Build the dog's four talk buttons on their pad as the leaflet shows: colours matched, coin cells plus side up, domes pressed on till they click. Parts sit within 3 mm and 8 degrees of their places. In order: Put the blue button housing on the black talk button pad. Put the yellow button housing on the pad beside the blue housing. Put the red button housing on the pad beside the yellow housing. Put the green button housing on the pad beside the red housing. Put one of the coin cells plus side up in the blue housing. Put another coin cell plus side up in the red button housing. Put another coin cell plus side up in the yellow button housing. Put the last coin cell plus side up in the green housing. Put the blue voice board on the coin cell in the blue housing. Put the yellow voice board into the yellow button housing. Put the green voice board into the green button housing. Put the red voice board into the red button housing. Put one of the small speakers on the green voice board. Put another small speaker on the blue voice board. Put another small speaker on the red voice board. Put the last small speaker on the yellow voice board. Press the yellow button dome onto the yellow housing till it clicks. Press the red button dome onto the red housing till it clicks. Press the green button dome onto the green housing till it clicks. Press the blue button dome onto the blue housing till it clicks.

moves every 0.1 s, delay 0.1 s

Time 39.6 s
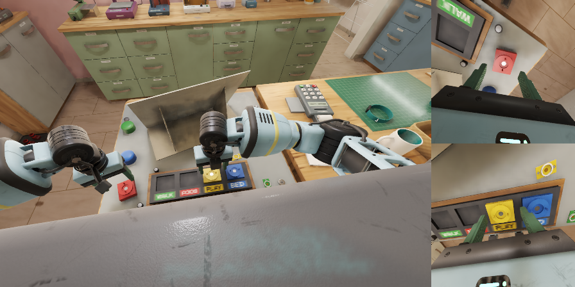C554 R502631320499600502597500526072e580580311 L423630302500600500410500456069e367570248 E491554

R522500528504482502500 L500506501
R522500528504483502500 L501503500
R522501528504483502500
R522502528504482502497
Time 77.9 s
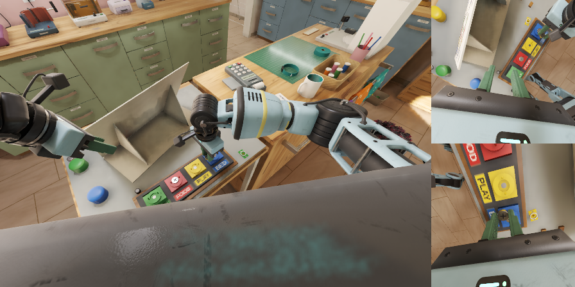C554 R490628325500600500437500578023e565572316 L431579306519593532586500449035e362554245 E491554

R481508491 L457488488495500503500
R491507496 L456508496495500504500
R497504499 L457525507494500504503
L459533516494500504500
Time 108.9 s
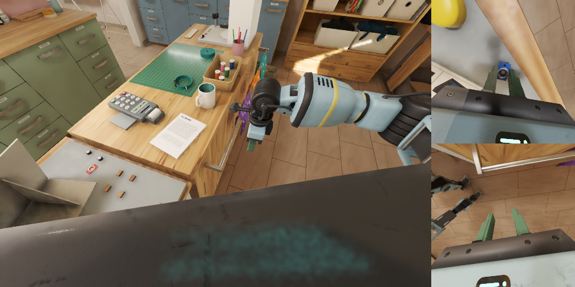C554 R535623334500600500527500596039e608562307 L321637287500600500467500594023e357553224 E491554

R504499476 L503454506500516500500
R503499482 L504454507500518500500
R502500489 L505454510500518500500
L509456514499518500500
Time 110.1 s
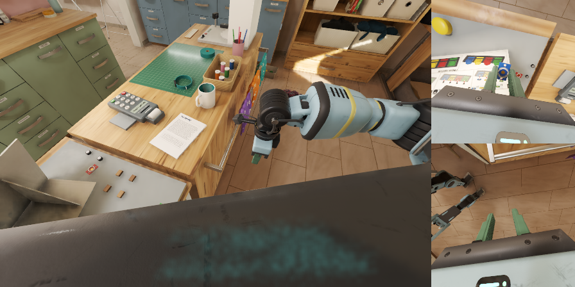C554 R537622324500600500527500596039e611562304 L347593309500600500545500589023e358546234 E491554

L540493525500518500500
L541494524500518500500
L542495523500518499500
L543497521500518499500
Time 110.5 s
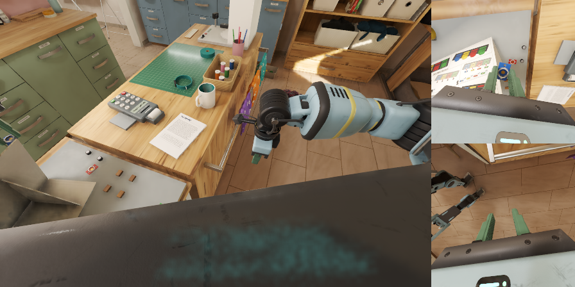C554 R537622324500600500527500596039e611562304 L365590320500600500568500574023e361547245 E491554

L544499518500518500500
L545502514500518500500e509500521
L546506510500518500500e509500518
L545511503500517500500
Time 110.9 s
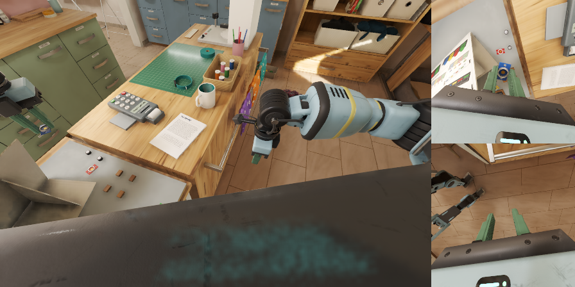C554 R537622324500600500527500596039e611562304 L385590327500600500586500552023e365548255 E491554

L544515496500517500500
L541520490500518500500
L539521487500518499500
L534520486500515499500
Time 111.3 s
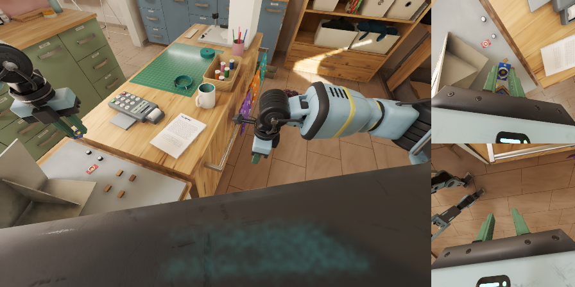C554 R537622325500600500527500596039e611562305 L404598325500600500596500527023e367552258 E491554

L528517488500513500500
L520512491500510500500
L513508494500506500500
L506504497
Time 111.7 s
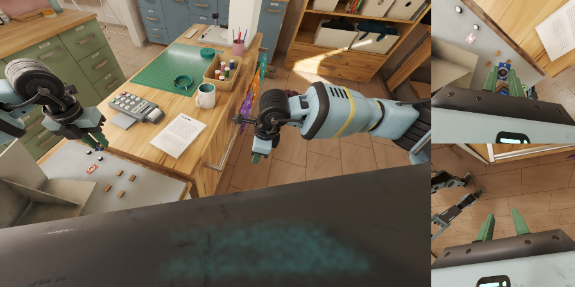C554 R537622325500600500527500596039e611562305 L415604320500600500600500509023e368554259 E491554

hold
hold
B500500501
B499497508
B498491520
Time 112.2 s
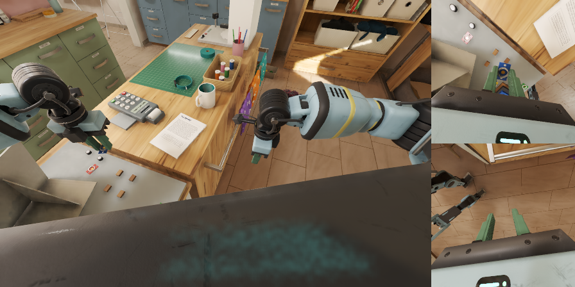C554 R537622325500600500527500596039e611562305 L416605320500600500600500508023e369555258 E491554

B496484534
B495478547
B494474557
B494470565
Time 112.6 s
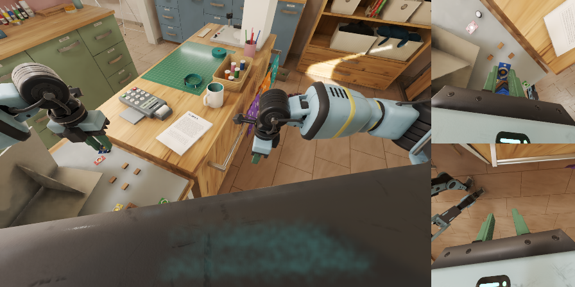C554 R537622325500600500527500596039e610562307 L416605320500600500600500508023e369555256 E491554

B494468570
B494468572
B494468570
B494470566
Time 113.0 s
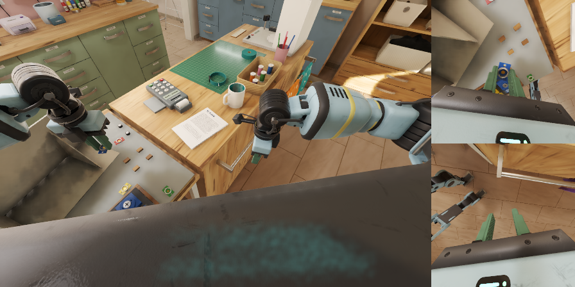C554 R537622325500600500527500596039e610562307 L416605320500600500600500508023e369555256 E491554

B494473559
B495478549
B496483538
B498489524
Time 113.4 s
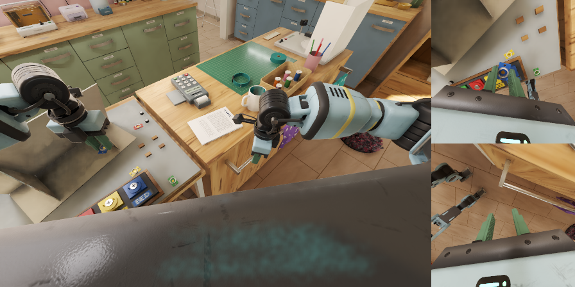C554 R537622325500600500527500596039e610562306 L416605320500600500600500508023e368555258 E491554

B499496510
hold
hold
hold
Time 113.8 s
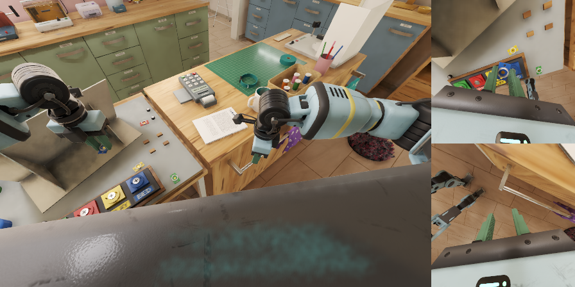C554 R537622325500600500527500596039e611562305 L416605320500600500600500508023e369555259 E491554

hold
hold
hold
hold
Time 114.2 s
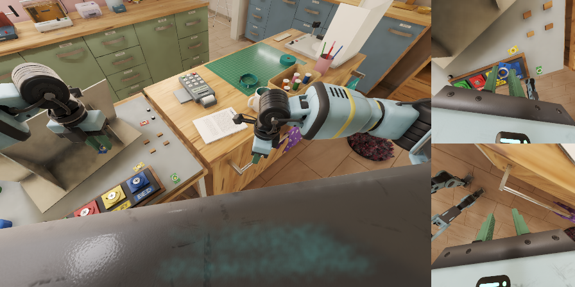C554 R537622325500600500527500596039e611562305 L416605320500600500600500508023e368555259 E491554

L503504498500505500500
L506509495500510500500
L508513493500513500500
L509514492500515500500
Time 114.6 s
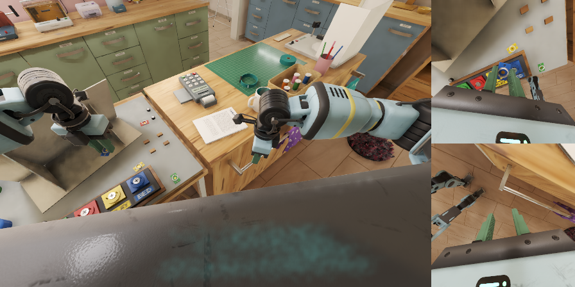C554 R537622325500600500527500596039e611562305 L418608318500600500600500495023e368556259 E491554

L510515492500517500500
L510516491500517500500
L510515491500517500500
L510515492500517500500
